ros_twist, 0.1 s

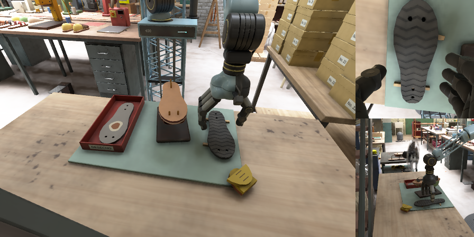R 818 330 84, -1 -1 -100, 3 -100 1, 101, tips 0 -63 176, 30 61 178, 0 61 178, -30 61 178. Camera 1298 213 458, -78 -6 -62, -9 100 1

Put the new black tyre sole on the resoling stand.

twist: {linear: {x: 0.001, y: 0.003, z: -0.069}, angular: {x: 0.00, y: 0.00, z: 0.00}}
gripper: {position: 0.102}
thumb: {thumb_x: 0.000, thumb_y: 0.000, thumb_z: 0.000}
index: {index_x: 0.000, index_y: 0.000, index_z: 0.000}
middle: {middle_x: 0.000, middle_y: 0.000, middle_z: 0.000}
ring: {ring_x: 0.000, ring_y: 0.000, ring_z: 0.000}
